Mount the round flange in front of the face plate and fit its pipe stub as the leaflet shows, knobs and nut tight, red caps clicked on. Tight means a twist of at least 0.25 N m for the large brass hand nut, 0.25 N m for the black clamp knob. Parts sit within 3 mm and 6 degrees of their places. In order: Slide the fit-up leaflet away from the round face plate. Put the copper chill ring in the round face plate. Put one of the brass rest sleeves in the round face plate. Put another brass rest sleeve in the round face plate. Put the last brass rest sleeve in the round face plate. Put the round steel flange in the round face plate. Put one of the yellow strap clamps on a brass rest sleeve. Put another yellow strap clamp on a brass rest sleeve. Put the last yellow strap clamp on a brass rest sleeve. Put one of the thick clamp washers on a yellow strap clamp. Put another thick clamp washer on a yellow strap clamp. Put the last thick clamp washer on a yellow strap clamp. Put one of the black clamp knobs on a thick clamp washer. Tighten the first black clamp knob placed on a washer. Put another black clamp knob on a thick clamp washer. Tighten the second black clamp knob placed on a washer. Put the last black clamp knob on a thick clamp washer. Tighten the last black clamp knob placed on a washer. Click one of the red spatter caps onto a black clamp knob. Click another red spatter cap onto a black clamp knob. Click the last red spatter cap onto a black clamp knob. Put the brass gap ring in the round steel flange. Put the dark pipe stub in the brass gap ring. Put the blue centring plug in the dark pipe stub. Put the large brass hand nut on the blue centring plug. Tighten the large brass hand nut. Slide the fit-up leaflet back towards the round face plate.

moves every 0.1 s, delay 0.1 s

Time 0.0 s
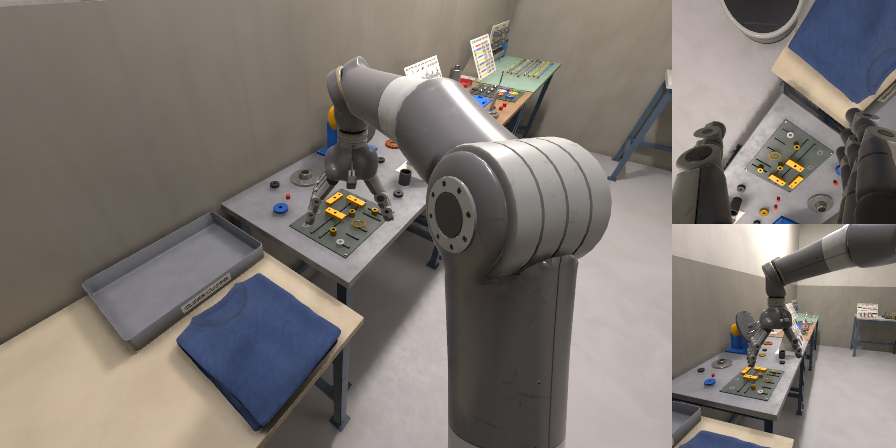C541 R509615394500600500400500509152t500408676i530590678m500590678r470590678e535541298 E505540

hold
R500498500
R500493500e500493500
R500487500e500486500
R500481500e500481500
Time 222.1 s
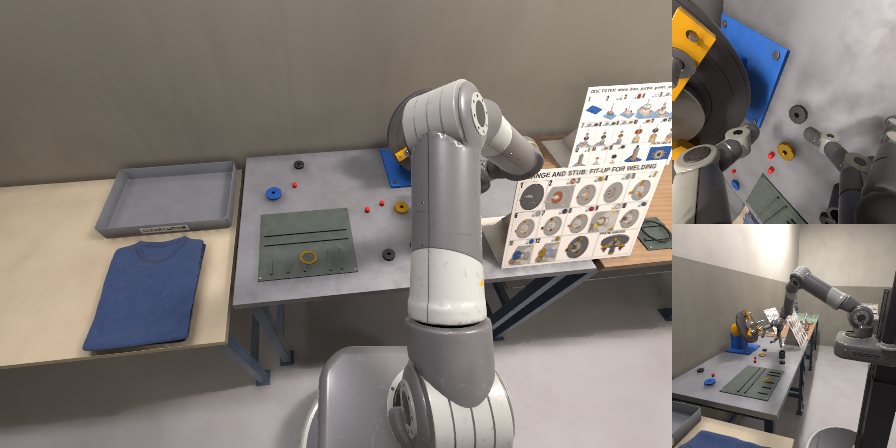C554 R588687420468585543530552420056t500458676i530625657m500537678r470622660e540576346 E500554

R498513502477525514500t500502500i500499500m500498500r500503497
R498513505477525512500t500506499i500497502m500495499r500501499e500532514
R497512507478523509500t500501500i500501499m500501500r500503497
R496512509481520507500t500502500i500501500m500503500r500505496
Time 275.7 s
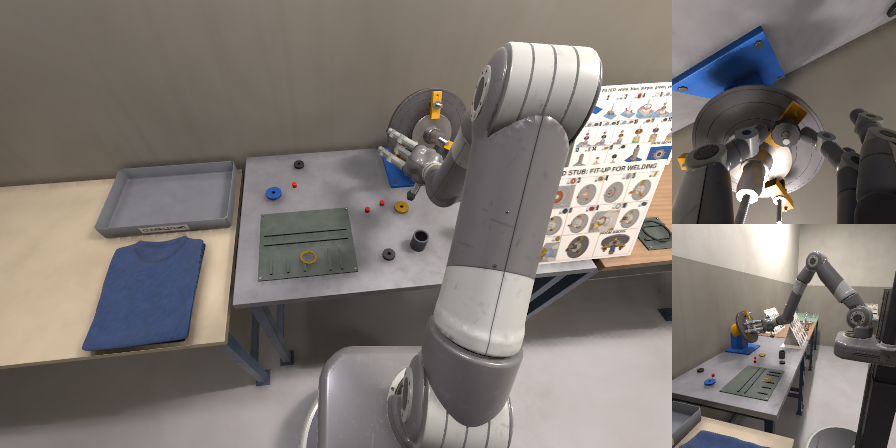C554 R560666435489543590410457509043t500466676i530595676m500532677r470595676e553551326 E500554

hold
hold
Rm500498500
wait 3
R500500500
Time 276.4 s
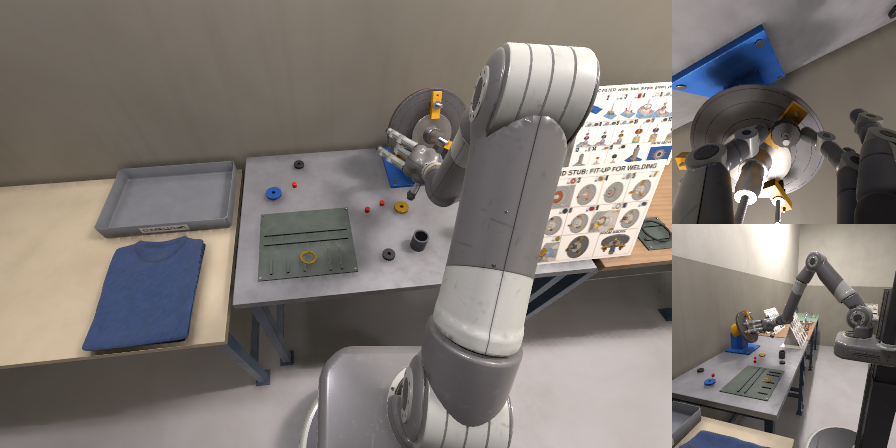C554 R559666436489543590410457510042t500466676i530595676m500532677r470595676e553551326 E500554

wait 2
Rt500505500i500530480m500501500r500530481
hold
Ri500523484
R500499500500501501500t500504500
R499499500500502503500t500504500m500501500
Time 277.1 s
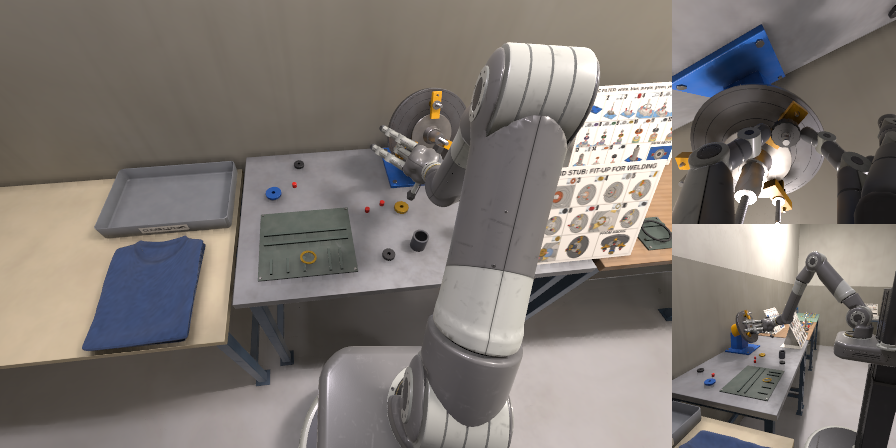C554 R560666436490543590410457510039t500471676i530624657m500533678r470624658e553551326 E500554

R499500500499503507500t500501500
R499500500499504510500t500509497i500497503m500486497r500498502
R499500500499505512500t500518493i500494506m500472491r500494505
R499500500498506513500t500524490i500493506m500465486r500492506
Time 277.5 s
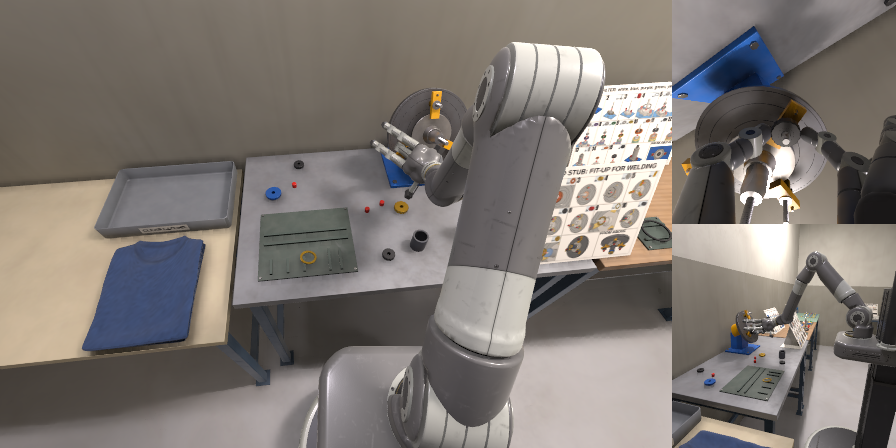C554 R559666436490542590417447515034t500472676i530624658m500530677r470624658e555551325 E500554

R499500499498506513500i500492506m500467487r500492506
R500500499498506513500t500525490i500492506m500466486r500492506
R500500499499507514500i500492506r500492505
R500499500499507514500i500492505r500492505
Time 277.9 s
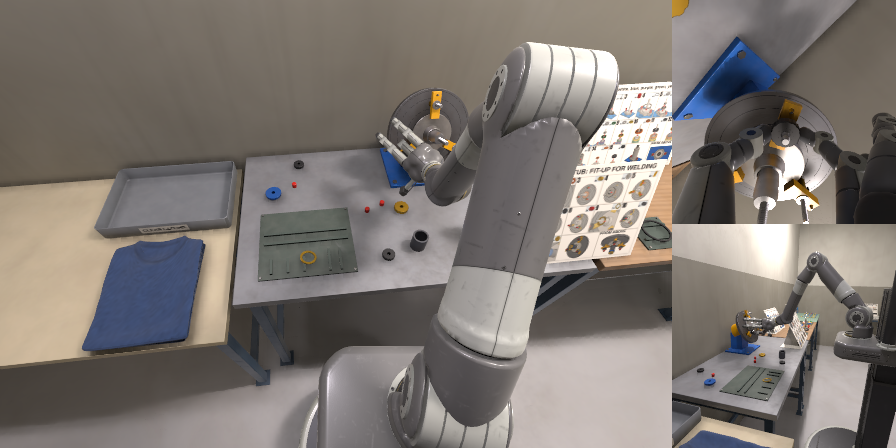C554 R559666436489543590431432524032t500473675i530614666m500528677r470613666e558551324 E500554

R500499500498506513500i500492505r500492505
R500499500499504510500i500492505r500492505
R499499500500503506500i500492504r500492505
R499499500500502504500r500492504
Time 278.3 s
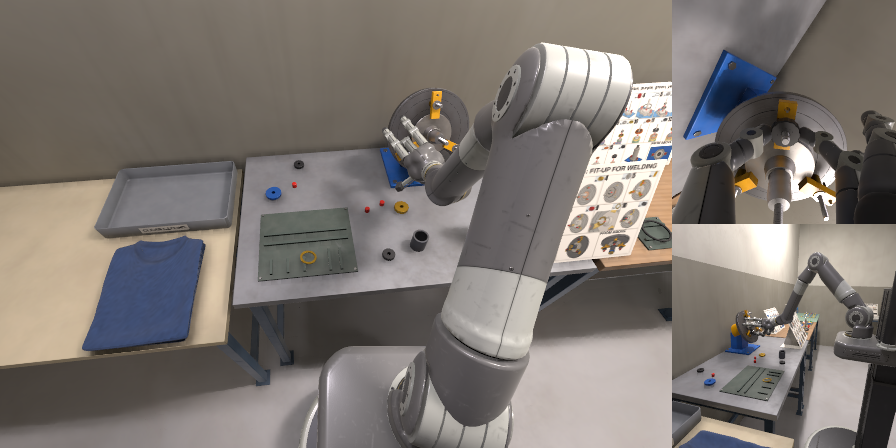C554 R559666436489543590444422530032t500473675i530604672m500528677r470603672e560551324 E500554

R499499500499502504500
R499499500499502505500i500495502r500496502
R499499500500502505500
hold
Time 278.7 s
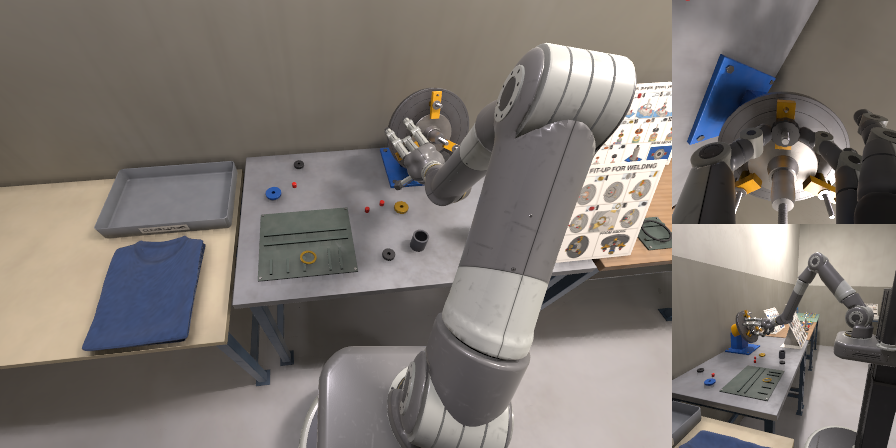C554 R559666436489543590449420532032t500473675i530598675m500528677r470597675e560551324 E500554

hold
Rt500513496m500482495
R500499500500500500500t500501500i500501500m500499500
R499499500500497494500t500499500m500501500
R499500501501493485500t500498500m500502500
